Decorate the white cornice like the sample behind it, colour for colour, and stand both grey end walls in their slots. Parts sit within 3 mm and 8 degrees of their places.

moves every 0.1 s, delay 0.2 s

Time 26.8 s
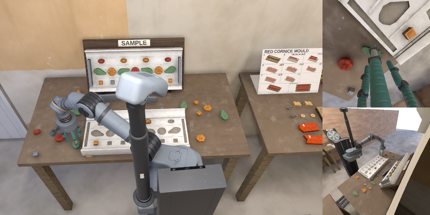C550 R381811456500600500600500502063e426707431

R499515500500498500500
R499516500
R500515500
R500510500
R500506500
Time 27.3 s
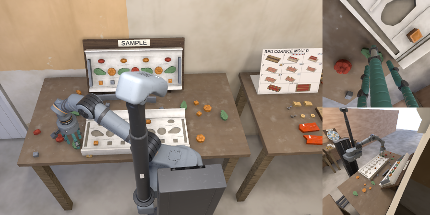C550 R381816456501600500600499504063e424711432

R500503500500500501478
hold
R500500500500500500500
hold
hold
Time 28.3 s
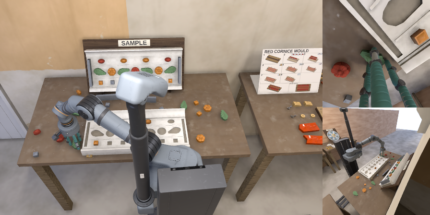C550 R381820456500600500600500504049e424713432

R501484500500501500500
R505474501500507500500
R512469503500514500500
R527472507500523499500
R541480511500530499500
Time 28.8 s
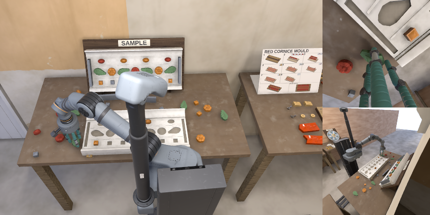C550 R382811456499600500600501497049e426708432

R549489512499533500500
R552495513499533499500e527480503
R553499513499533499500
R552500513500533498500
R552500513500533498500
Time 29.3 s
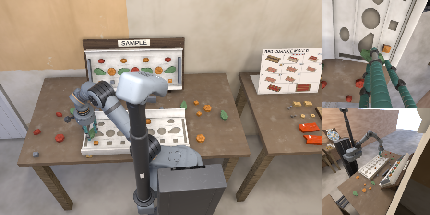C550 R406804462499600499582501443049e439692432

R552500514500533499500
R551500514500533499500
R548501512500532499500
R539506510500526499500
R528510508500518499500
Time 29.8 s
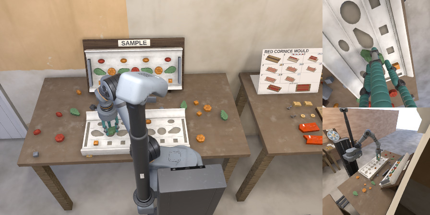C550 R434804469499600500533500406049e454685436

R515513504500510499500
R504513501
R500509499
hold
R500500500
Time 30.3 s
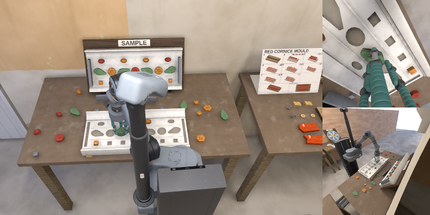C550 R444809472500600500510500400049e460687441

hold
hold
R500502500
R500504500
R500505500
R499504500
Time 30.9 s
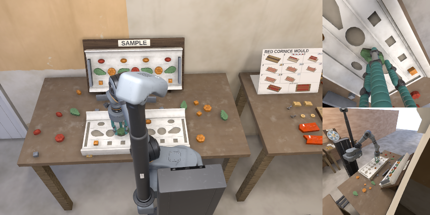C550 R444810472500600500510500401049e459687442

R500504500
R500504500
R500504500500501500500
R500504500
hold
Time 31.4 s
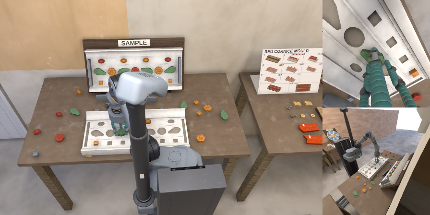C550 R444813472500600500510500401049e458689443

hold
R500500500500500500510
R500500500500500500508
hold
hold
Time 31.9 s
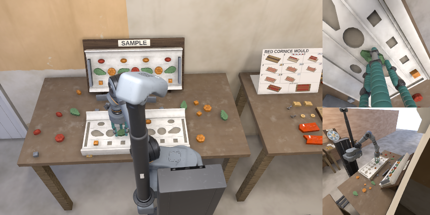C550 R444814472500600500509500400050e458689443

R500499500500500500506
R500492500
R501484501
R505477503500498500500
R512473507500496500500
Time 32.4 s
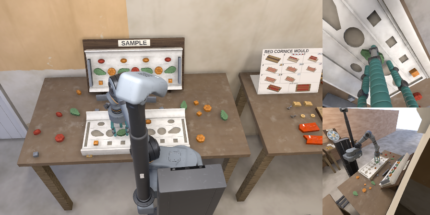C550 R444811472500600500509500400063e459689442

R525478515499495500500
R538487523499494500500
R545495527500492500500
R546499527500492500500
R545500526500493499500
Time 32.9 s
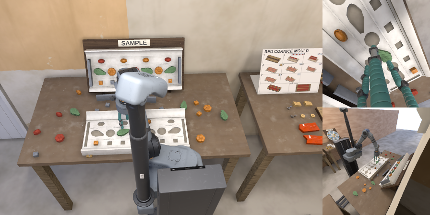C550 R457801479499600500518500402063e468681442

R545500527500493499500
R545501528500492500500
R545501528500492500500
R545500527500493499500e525507518
R545499526500493499500
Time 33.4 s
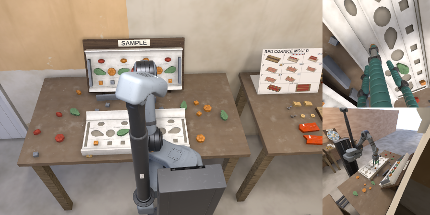C550 R481801494499600500533500405063e483682454

R544500526501492500500
R545501527501492500500
R546500528500493499500
R545500527500493499500
R544500527501492500500
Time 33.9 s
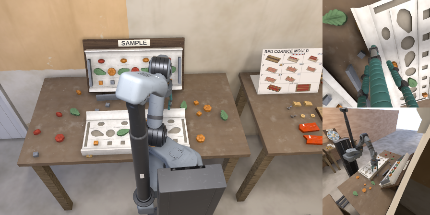C550 R506801508500600499546500411063e498685465

R544501526501492500500
R544503526500493500500
R541507525500493500500
R532514520501494500500
R520520513501496500500
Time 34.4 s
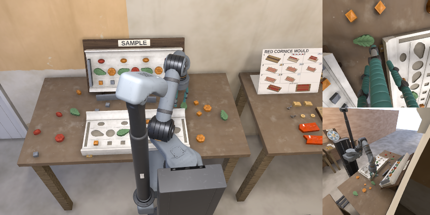C550 R530802522500600499558499419063e515692477

R509520506
R502515501
R500508500
hold
hold
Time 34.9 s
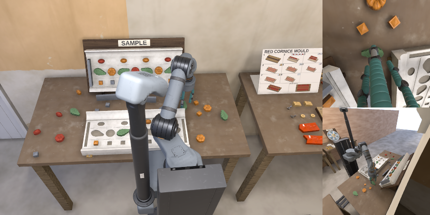C550 R538811527500600499562499422063e523700484

hold
R500504500501499500500
R500510500501498500500
R500515500
R500516500
R500514500
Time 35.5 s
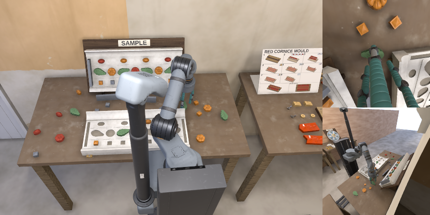C550 R538813527500600500563500422063e523701484

R499510500
R499506500
R500503500500500500478
hold
R500501500
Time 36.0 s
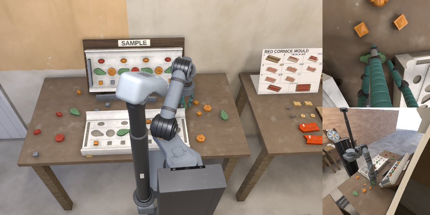C550 R538819527500600500563500423063e524705486

hold
hold
R500500500
hold
hold
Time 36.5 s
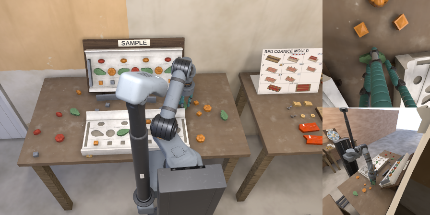C550 R538820527500600500563500423049e524705486

R500499500
R500492500
R500482500
R500470499
R499461498500499500500
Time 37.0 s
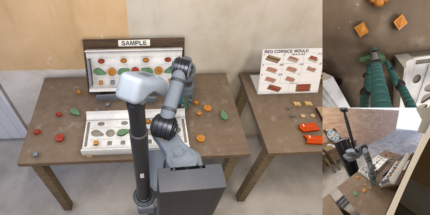C550 R538817527500600500563500423049e524704486

R493461493499494500500
R486468485499488500500
R475480474499482499500
R467490465499477500500
R462496461499474500500
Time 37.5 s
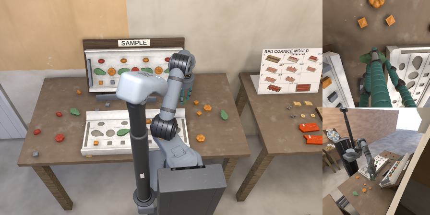C550 R534799523500600501573500431049e520692478

R462499461499473500500
R463500460499473500500
R463500460499474500500
R463500460499474500500e474489474
R463500460499474500500
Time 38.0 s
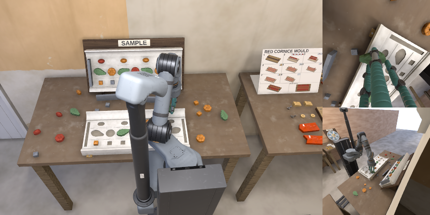C550 R514798502500600501597500474049e506680464

R462500461499474500500
R463501462499474500500
R466503464499474500500
R470508468499474500500
R481518480499479500500e486507501
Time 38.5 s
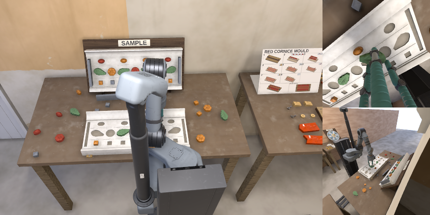C550 R493798481501600501597499523049e493674450

R493526493499486501500e494516515
R499524499499493501500
R501517501
R500508500
R500502500
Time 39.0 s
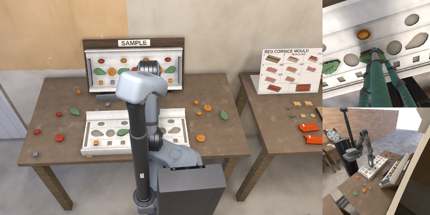C550 R487808473500600499587500550049e486679451

R500500500
hold
hold
R500502500500501500500
R500504500500502500500
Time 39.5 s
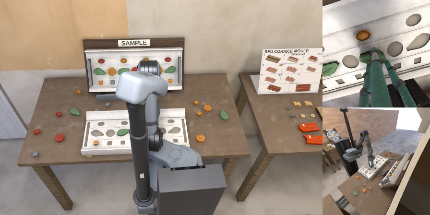C550 R487810473500600500587500550049e486680453

R500505500
R500504500
R500504500
R500504500
R500504500e499504498
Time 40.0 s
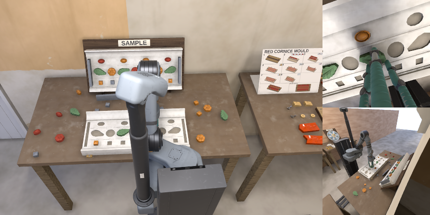C550 R487812473500600499588500548049e486682455

R500504500
hold
hold
hold
R500500500500500500510
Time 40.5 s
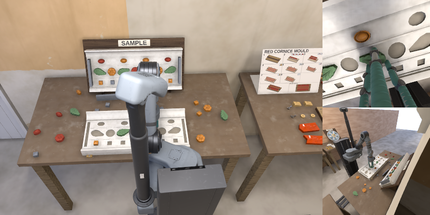C550 R486814473500600500588500548049e486683455

R500500500500500500508
hold
hold
R500496500500501500508
R500489499
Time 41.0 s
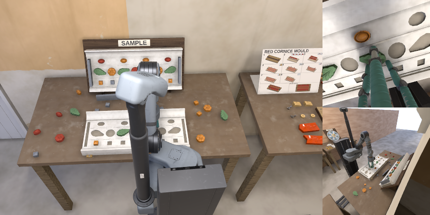C550 R486814473500600499588500548057e486683455

R506481502500501500500
R516476509500502499500
R528479517500503500500
R538486522500504500500
R545493525500504500500
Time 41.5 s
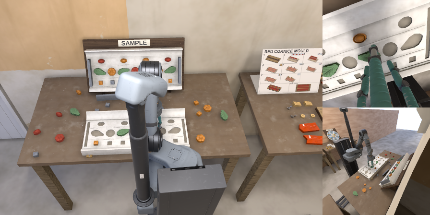C550 R491805476500600500589500546065e488678450

R546497526500503500500
R546500526500503500500
R546500526500503499500
R545500526500503499500
R545500526500504500500
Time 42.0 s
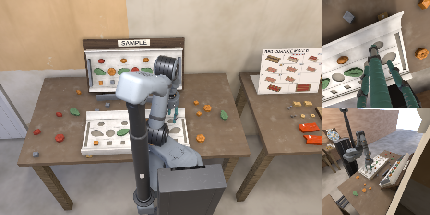C550 R515802489500600500592500540065e504678457

R546500526501504500500
R546500526501503500500
R545500526500503499500
R545500526500503499500
R545500526501503500500
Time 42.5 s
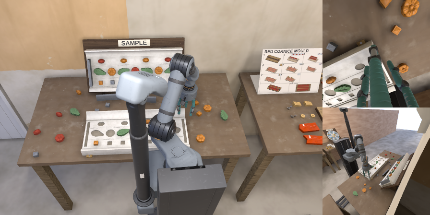C550 R540802503500600499594501534065e521683467

R546500526501503500500
R545501526501504500500
R544504526501504499500e529522515
R539508523501503499500e526524514
R531513518501503500500
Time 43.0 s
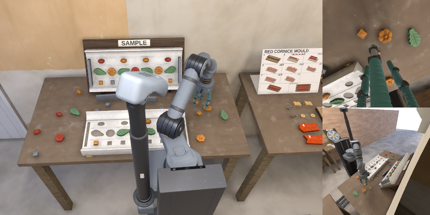C550 R565802517500600499596501528065e539692477

R521515512502503500500
R510515506502502499500
R502511502501501499500
hold
hold
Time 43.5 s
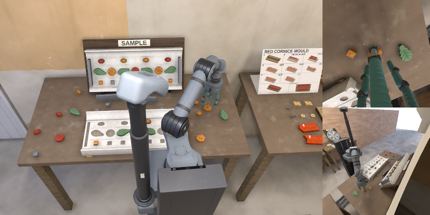C550 R577809524500600499597500523065e550703483

R501500500
hold
R500502501
R499507501
R499512500
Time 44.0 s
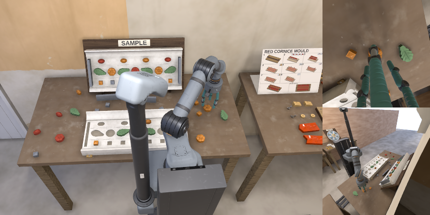C550 R577810524500600500597500523065e550704483

R499517500
R500517500500501500500
R500513501
R500509500
R500505500
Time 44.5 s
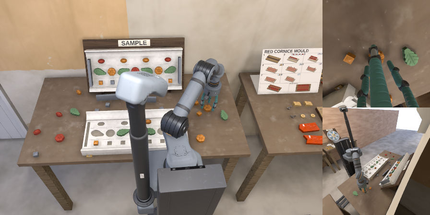C550 R577818524500600499597500522065e550708485

hold
R500501500
R500500500500500500478
R500500500
hold
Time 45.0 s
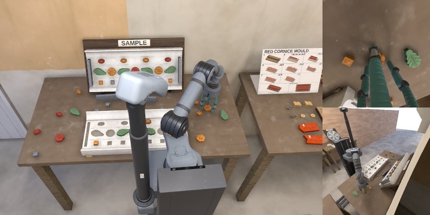C550 R577820524500600500597500522065e551710485

hold
hold
hold
hold
hold
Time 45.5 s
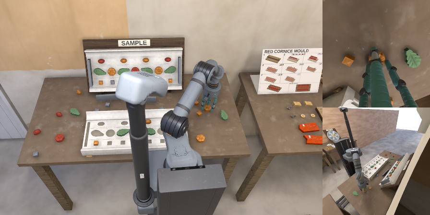C550 R577819524500600500597500522051e551710485

R500499500
R500492500
R498483499
R491473496500499500500
R483466494
R470467490
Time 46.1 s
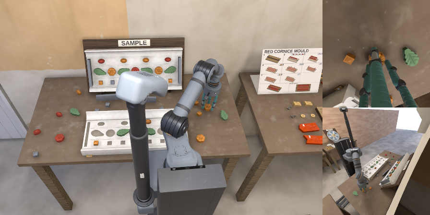C550 R576816524500600500597500522051e550707484

R460473486
R454480483499499500500
R451486482
R450491482499499501500
R450495482
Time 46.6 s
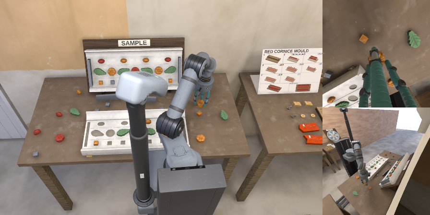C550 R560801519501600501597499524051e536691476

R450497482
R449498482499499500500e464492486
R449499482e464493485
R449500481e466493485
R450500482
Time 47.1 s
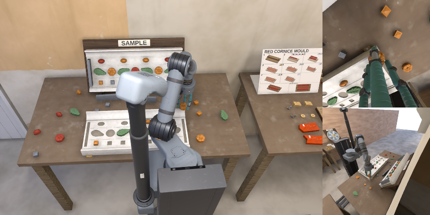C550 R532798509500600500597500525051e517683468

R450500482499499501500
R450500482
R449500482500499500500
R449500482500499500500
R450500482
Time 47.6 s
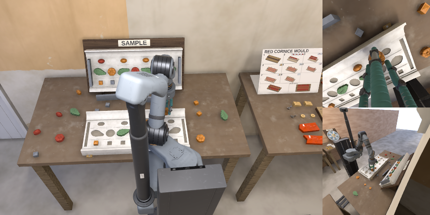C550 R505798499500600500596500526051e499680460

R450500483500499501500
R450500482
R450500482
R450500482
R450500482500499501500
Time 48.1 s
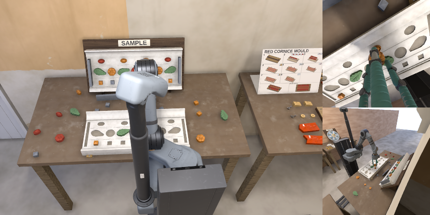C550 R477798490501600500596499528051e482679451

R450500482
R450500482
R450502483500499500500
R451506483
R454511484500499501500
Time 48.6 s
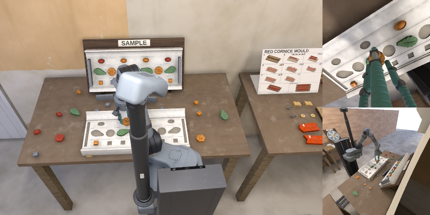C550 R450798480501600500596499528051e466680443

R464518488e475517495
R476523492500499501500
R489521496500499501500
R497516500
R501508501
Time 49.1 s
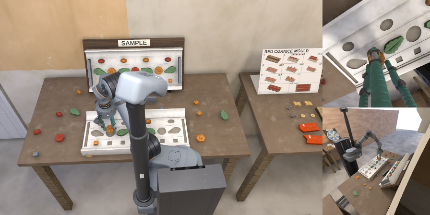C550 R429805472501600500595499530051e452688440

hold
hold
hold
hold
R500502500
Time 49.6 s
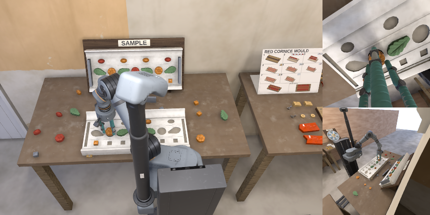C550 R428810472500600500595500531051e450690442

R500504500
R500505500
R500504500
R500504500
R500504500
R500504500
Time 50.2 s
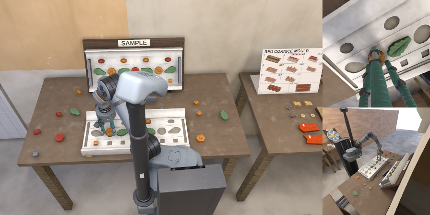C550 R428812472500600500595500531051e450691443

R500504500
hold
hold
R500500500500500500510
R500500500500500500508
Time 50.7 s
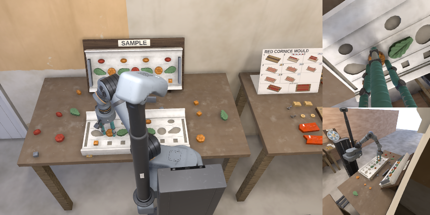C550 R428813472500600500595500531051e449693443

hold
hold
R500499500
R500492500
R502483501500499500500
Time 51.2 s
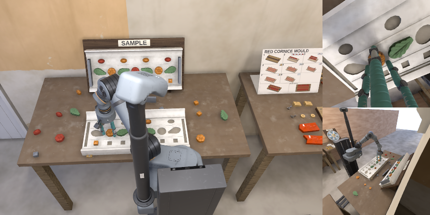C550 R428813472500600500595500531059e449693443

R513477506500497500500
R526476512500496500483
R538482519500497500500
R546490522499497499500
R549496523499496499500
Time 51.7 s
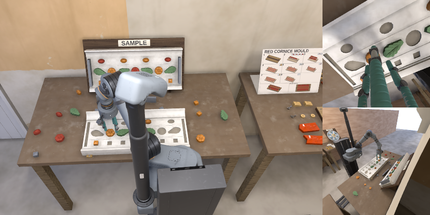C550 R433804475500600500594500534058e455686442

R550499524500496500500
R550500524500497500500
R550500524500497499500
R549501524500497499500
R549500523500497499500
